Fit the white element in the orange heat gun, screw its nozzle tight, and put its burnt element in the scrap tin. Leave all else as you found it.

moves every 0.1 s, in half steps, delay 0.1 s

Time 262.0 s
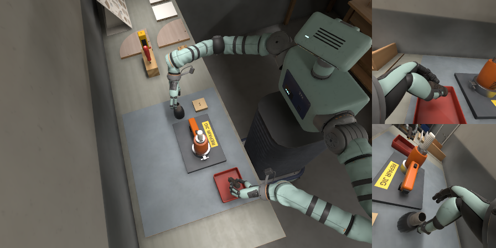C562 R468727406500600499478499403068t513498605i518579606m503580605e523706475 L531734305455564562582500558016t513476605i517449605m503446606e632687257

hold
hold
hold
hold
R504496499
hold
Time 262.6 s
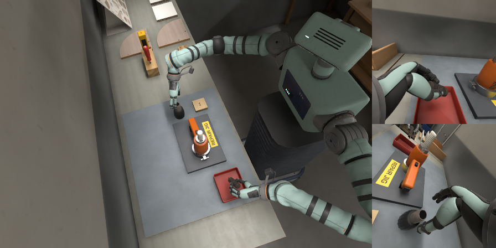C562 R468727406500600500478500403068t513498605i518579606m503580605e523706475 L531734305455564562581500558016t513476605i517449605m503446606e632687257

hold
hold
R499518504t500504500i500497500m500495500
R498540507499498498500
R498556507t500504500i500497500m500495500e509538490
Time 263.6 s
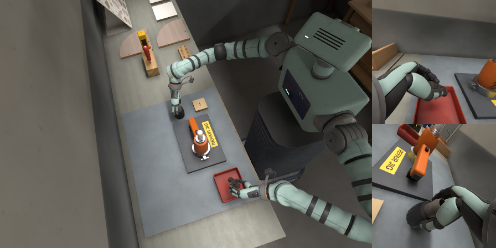C562 R467747406501600500479500402052t513506605i517573606m503569605e526717473 L531734305455564562582500558016t513476605i517449605m503446606e632687257

Ri500497500m500498500
Rt500504500i500496500m500501500
Rt500499500
Ri500500499
R501494502t500507499i500496499m500497499
R501480502t501516498i500490499m500494499
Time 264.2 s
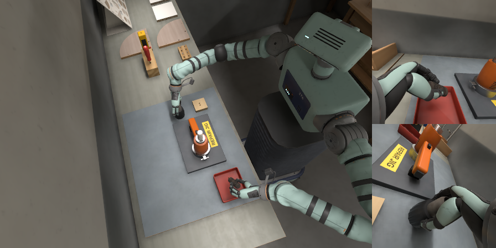C562 R467749406501600500478500402049t513507605i518570605m503569605e527718473 L531734305455564562581500558016t513476605i517449605m503446606e632687257

R503460501500498500500t501522497i500486499m500492499
R507432496500490500500
R509412490500480500500t501522496i499485498m501490499
R510402486500470500500m501490498
R511400482500464500500 Lt500490497
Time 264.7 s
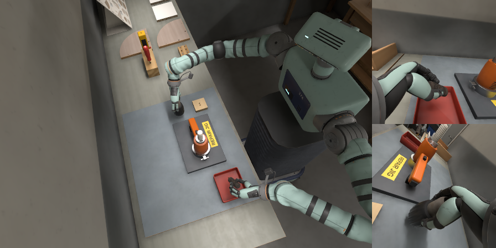C562 R468733405500600500489500401044t513510605i518568605m503567605e521707471 L531734305455564562582500558016t513476605i517449605m503446606e632687257

R513400481500464500500t501523496
R513398481500464500500
R514400480500464500500
R516402478500464500500
R518412473500464500500
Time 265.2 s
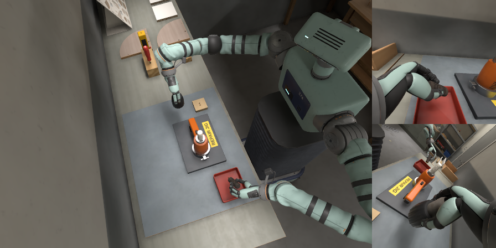C562 R471706399500600500525500403044t513510605i518567605m503567605e515688460 L531734305455564562581500558015t513475604i517449605m503446606e632687257

R523424463500464500500
R530440452500464500500
R535454442500464500500
R542470431500464500500
R547482421500464500500
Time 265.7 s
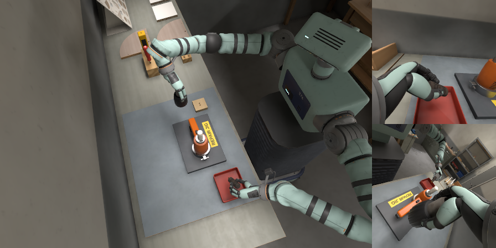C562 R478689385500600501557500418044t513510605i518567605m503567605e513675442 L531734305455564562581500558015t513475604i517449605m503446606e632687257

R549492416498464501500
R552500412498466501500
R552500412500466500500e531488394
R550498417500468500500e543484386
R541500433498474501500
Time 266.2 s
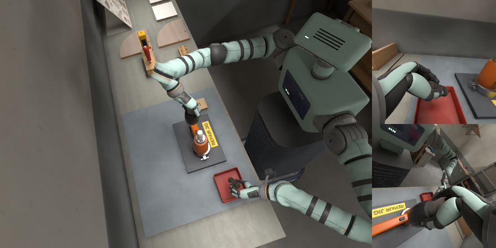C562 R491688360501600501581500442044t513510605i518567605m503567605e520670415 L531734305455564562581500558015t513475604i517449605m503446606e632687257

R529500456499482503500
R518498483501492502500
R509496501500498500500 Lt498491497
hold
hold
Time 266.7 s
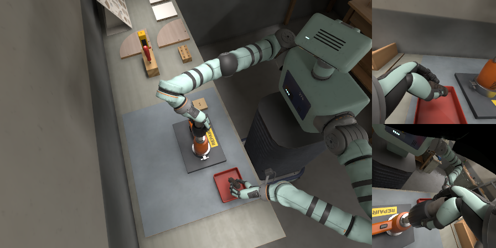C562 R496689351501600501587500452044t513510605i518567605m503567605e526666406 L531734305455564563582500558015t513476604i517449605m503446606e632687257

R504498505
hold
R506504504
R507518508
R507536508
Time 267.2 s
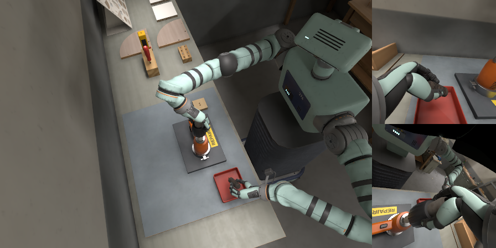C562 R496691351500600501587500452044t513510605i518567605m503567605e524669408 L531734304455564563581500558016t513476604i517449605m503446606e632687257

R504548507
R504550505
R504544505
R506534504
R505526502
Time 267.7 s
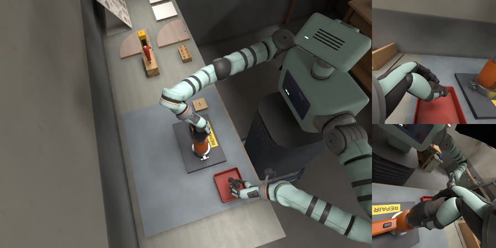C562 R497703352500600501587500451044t513510605i518567605m503567605e520682412 L531734305455564563582500558016t513476604i517449605m503446606e632687257

R503520503
R502516506
R502510506
R503502503
Rt503523496
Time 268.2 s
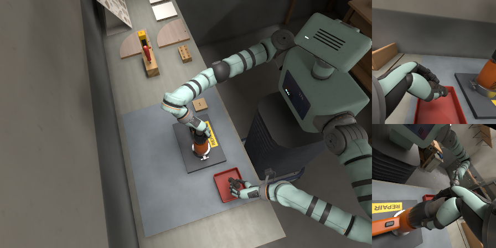C562 R497708352500600500587500451044t512510605i517567605m503567605e520685413 L531734305455564563582500558016t513476604i517449605m503446606e632687257

hold
R503500503
R503500503500524500500
R503500503500566500500e483562555
R502500506500596500500
R502500506500606500500
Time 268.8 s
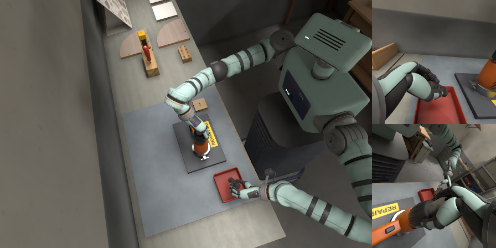C562 R497708352500600501559501419044t512510605i518567605m503566605e517695423 L531734305455564563582500558016t513476604i517449605m503446606e632687257

R501500504500606500500
R501500504499604498500e497534552
R501500504497606499500
R501502504500606500500e496498527
R504502505500606500500
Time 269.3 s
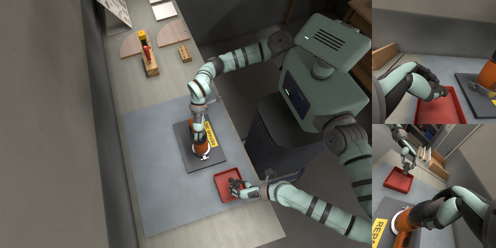C562 R496708351501600500463500407044t512510605i518567605m503567605e515701436 L531734305455564563582500558016t513476604i517449605m503446606e632687257

R504500505500606500500
R501502504500606500500e495452474
R501502504500606500500
R503500503500606500500
R503502503502606499500
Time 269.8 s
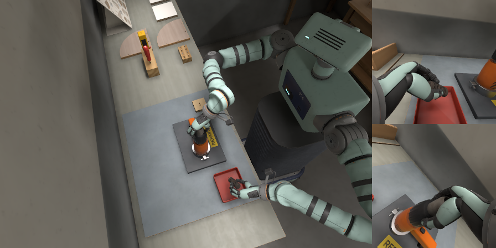C562 R496709352500600499402500482044t513511605i518568605m503567605e515685429 L531734305455564563581500558016t513476604i517449605m503446606e632687257

R505502502502604499500e529374429
R505502502502606499500e551360419
R501500504500584500500e553396433
R501498504499540503500
R501498504
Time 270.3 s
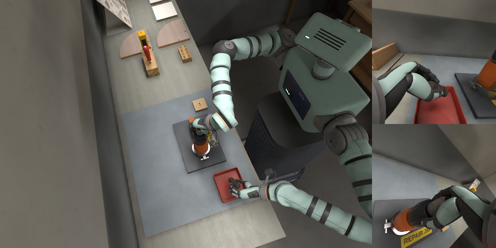C562 R496709352499600500417500555044t514511605i518568605m503568605e524657413 L531734304455564563581500558016t513476604i517449605m503446606e632687257

hold
R501498504500502500500
hold
hold
R501500504500498500500t500511499i500492499m500495499
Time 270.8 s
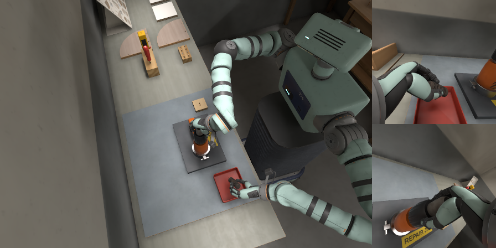C562 R496709352499600500417500556044t514511605i518568605m503567605e524657413 L531734305455564563581500558016t513476604i517449605m503446606e632687257

Rt500499500i500499500m500499500e502496499
R501500504500498500500i500501500m500501500
Rt500499500i500502500m500502500e504496499
R503498501499498498500t500499500i500502500m500502500
R503496501500488500500t500498500i500503500m500503500
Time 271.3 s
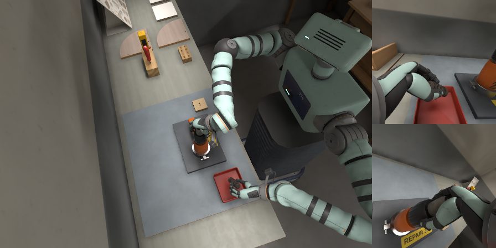C562 R496709351500600500416500554049t514508605i518571605m503570605e525655413 L531734305455564563581500558016t513476604i517449605m503446606e632687257

R501498504500452500500
R501498504497414499500i500501500
R502498506497398499500t499499500i500499500 L501496504500500500500
R500496506498394501500t499500500e459594584
R501496502498394501500
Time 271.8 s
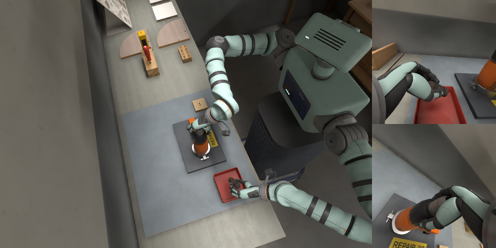C562 R497709352500600500402500480053t514506605i518572605m503572605e515670432 L531734305455564563582500558016t513476604i517449605m503446606e632687257

R501498502500394500500
R501498502500394500500
R501498502497394499500
R503498501497392499500
R501496504497394499500
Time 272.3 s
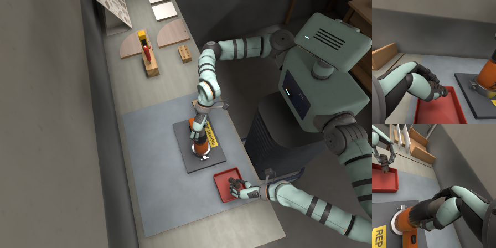C562 R496709352500600501466501406052t513507605i518571605m503572605e513688443 L531734305455564563582500558016t513476604i517449605m503446606e632687257

R501496502499394498500
R501498502500392500500
R503496501498394501500
R503496501498394501500
R503496503499394503500
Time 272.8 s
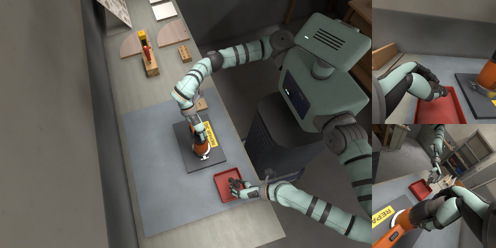C562 R496709352501600500562500422052t513507605i518571605m503572605e515687427 L531734304455564563581500558016t513476604i517449605m503446606e632687257

R503496503499402503500
R503496503501440502500 Lt500491498
R503496503501480502500
hold
R503498508
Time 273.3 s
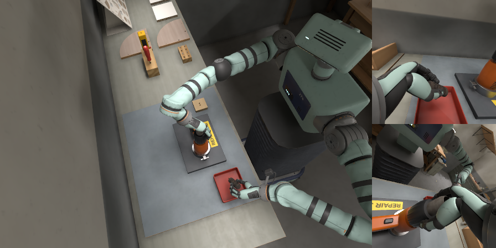C562 R496709352501600500591499459052t513507605i518571605m503572605e521679411 L531734305455564563582500558016t513476604i517449605m503446606e632687257

hold
hold
hold
hold
hold
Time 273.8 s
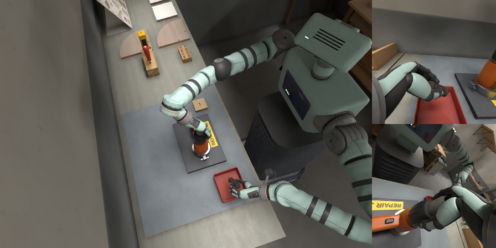C562 R496709351500600500591500459052t513507605i518571605m503572605e521680411 L531734304455564563582500558016t513476604i517449605m503446606e632687257

R504498507
hold
hold
R503496503
hold
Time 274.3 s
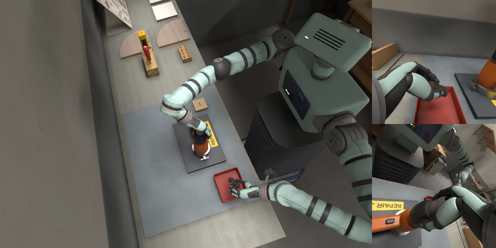C562 R496709352500600500591500459052t513507605i518571605m503572605e520680412 L531734305455564563582500558016t513476604i517449605m503446606e632687257

Rt499504500i500495500m500495500
R503498503500502500500
Rt500504500i500495500m500495500
R502496506500502500500t500499500i499500500m500495500
R502496506500504500500t500507500i499495500m500498500
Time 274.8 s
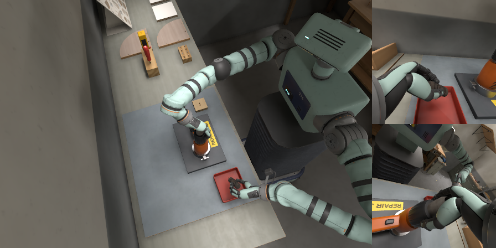C562 R496709352501600500591500458047t513508605i518569605m503567605e520680412 L531734304455564563582500558016t513476604i517449605m503446606e632687257

Rt501516498i499490499m500496499
R501498504500526500500t502523496i500485498m500493498
R503498503500570500500
R502498506500598500500t502523496i499484497m501491498e468554600
R502498506500606500500i499484497
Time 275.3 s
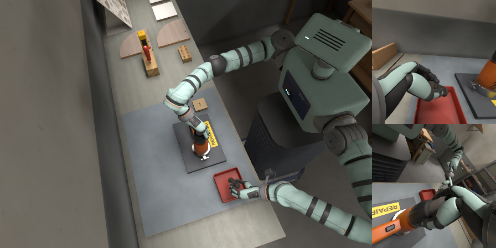C562 R496709352500600501562501422044t512510605i518568606m503567605e515688427 L531734305456564563582500558016t513476604i517449605m503446606e632687257

R504498505500606500500
R502498506498606501500
R502498506498606501500e495492548 Lt498491497
R502500506500606500500
R504500505500608500500
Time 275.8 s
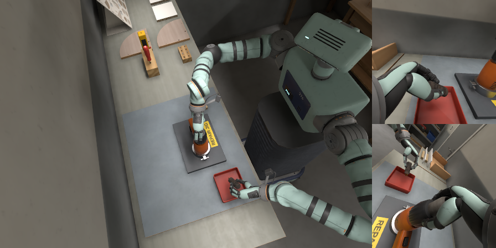C562 R496709352500600500466500406044t511511605i518568605m504567605e513687444 L531734304455564563582500558016t513476604i517449605m503446606e632687257

R504500505500608500500
R501500504500606500500t504522496i499483497m500490498
R503500503500608500500
R504500505502608499500
R504500505502606499500
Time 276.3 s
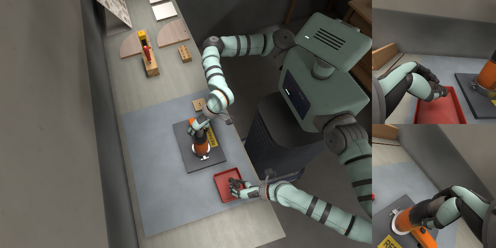C562 R496709352501600499402501481044t513511605i518568605m503567605e515668432 L531734305455564563581500558016t512476604i517449605m503446606e632687257

R503500503503606501500
R503500503503608501500
R501498504503584501500
R501498504501540502500
hold
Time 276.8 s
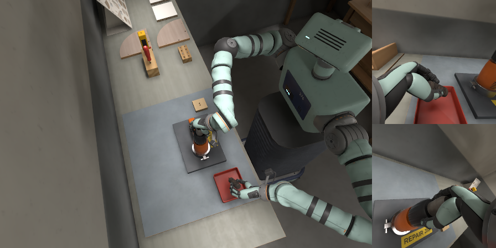C562 R496709352499600499417500555044t514511605i518568605m503567605e525654413 L531734304455564563581500558016t512476604i517449605m503446606e632687257

hold
hold
Rt500512498i499492499m500496499
R503498503502498499500t500501500i500501500m500501500e504496494
Rt500499500e508490493
R503498503500496500500t500499500i500501500m500502500
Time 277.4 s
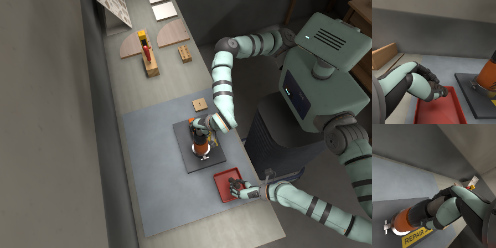C562 R496709352500600500416500555047t514509605i518569605m503568605e526653413 L531734304455564563582500558016t512476604i517449605m503446606e632687257

Rt500499500i500502500m500502500
R501496504500490500500t500498500i500502500m500503500
R501498504500452500500t500498500i500502500
R503496501499414498500i500501500
R501496504499398498500
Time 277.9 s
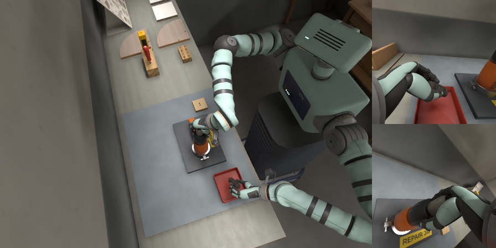C562 R497710352500600500405500531052t514507605i518572605m503571605e521657422 L531734304455564563582500558016t512476604i517449605m503446606e632687257

R500498506498394501500
R501498504498394501500t499499500
R503496501497396499500e478584567
R503496501499396498500
R501498502500394500500
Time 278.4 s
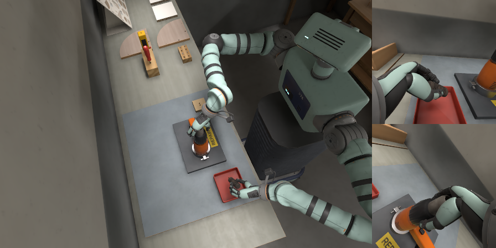C562 R497709352501600500423501436053t514506605i518572605m503572605e513677443 L531734305455564563582500558016t512476604i517449605m503446606e632687257

R501498502498394501500i500499500 Lt500491498
R501498504497394499500t500501500
R501498504499394498500
R501498502500394500500
R503498501498394501500
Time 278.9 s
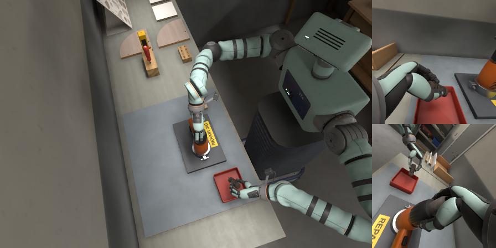C562 R496709352501600501514501401053t514506605i518572605m503572605e513687438 L531734305455564563581500558016t513476604i517449605m503446606e632687257

R503496501498396501500
R503496501498394501500
R503496503501402502500t499500500
R503496503501440502500
R503496503501480502500t499501500
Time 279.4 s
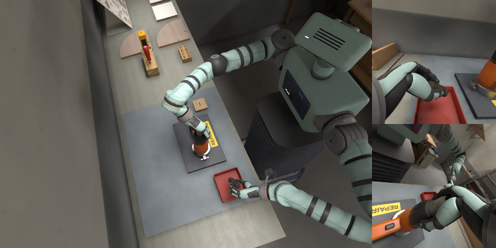C562 R496709352501600500589499454052t513506605i518572605m503571605e520680413 L531734304455564563581500558016t513476604i517449605m503446606e632687257

hold
hold
hold
hold
Rt500505500i499495500m500495500
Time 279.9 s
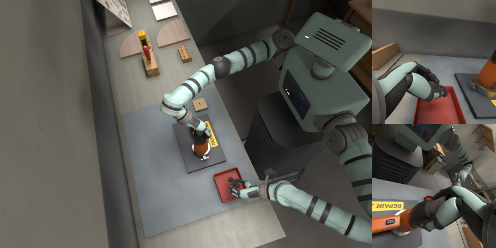C562 R496709352501600500590499457052t513507605i518572605m503571605e520679413 L531734305455564563582500558016t513476604i517449605m503446606e632687257

R503496503501502502500
R504496505500504500500i500495500m500495500
R502498506500504500500i500498500m500499500
Rt501512499i500493500m500497500
R503498503500510500500t502520497i499488499m501494499
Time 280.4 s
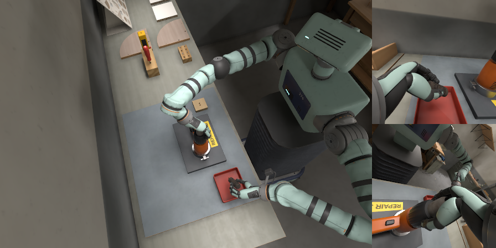C562 R496709352500600501589500455046t512510605i518569605m503568605e520680414 L531734304455564563582500558016t513476604i517449605m503446606e632687257

R503498503500548500500t502522496i499485498m501492498
R502498506500586500500t503523495i499484497m500491498
R502498506498602501500
R502498506498606501500
R502498506500606500500t503522496
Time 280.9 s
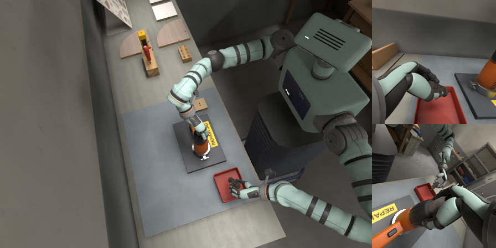C562 R496709352500600501543501410044t512511604i518568605m503567605e513687437 L531734305455564563582500558016t513476604i517449605m503446606e632687257

R503498503500606500500e495488554
R503498503500606500500
R504500505500606500500
R504500505500606500500
R504500505500606500500
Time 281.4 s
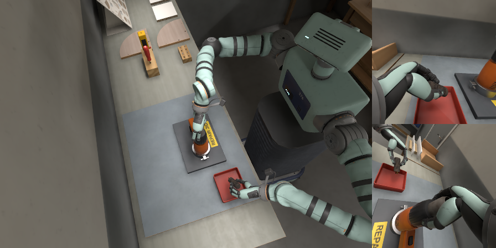C562 R496709352501600500446501416044t512512604i517568605m503568605e513677444 L531734304455564563582500558016t513476604i517449605m503446606e632687257

R502500506500606500500
R501500504500606500500
R503500503503608501500
R503500503503608501500
R501500504503606501500
